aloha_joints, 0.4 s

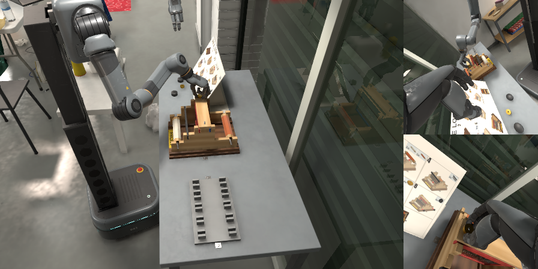R joints 5 33 -44 111 -9 -80 76, 489 -169 209, -1 1 -100, 92 -40 -1, 18, tips 17 29 123, 25 65 125, 6 62 123, -14 42 56. L joints 40 77 -39 105 120 -71 -72, 512 237 391, 7 -8 -99, 16 98 -7, 52, tips 17 -12 124, 27 -81 125, 6 -81 125, -13 -40 66. Torso joints 899. Base. Camera 43 -1276 1105, 27 66 -70, 93 -38 0
[0.700, 1.338, -0.686, 1.840, 2.093, -1.232, -1.259, 0.54, 0.017, -0.012, 0.124, 0.027, -0.081, 0.125, 0.006, -0.081, 0.125, -0.013, -0.040, 0.066, 0.083, 0.567, -0.765, 1.944, -0.154, -1.401, 1.324, 0.19, 0.017, 0.029, 0.123, 0.025, 0.065, 0.125, 0.006, 0.062, 0.123, -0.014, 0.042, 0.056, 0.899, 0.000, 0.000, 0.000]

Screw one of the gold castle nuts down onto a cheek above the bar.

[0.701, 1.334, -0.688, 1.838, 2.090, -1.232, -1.258, 0.54, 0.017, -0.013, 0.124, 0.027, -0.081, 0.125, 0.006, -0.081, 0.125, -0.013, -0.040, 0.066, 0.185, 0.212, -0.678, 1.661, -0.338, -1.870, 1.826, 0.04, 0.019, 0.043, 0.120, 0.024, 0.056, 0.122, 0.006, 0.059, 0.122, -0.013, 0.042, 0.057, 0.900, 0.000, 0.000, 0.000]
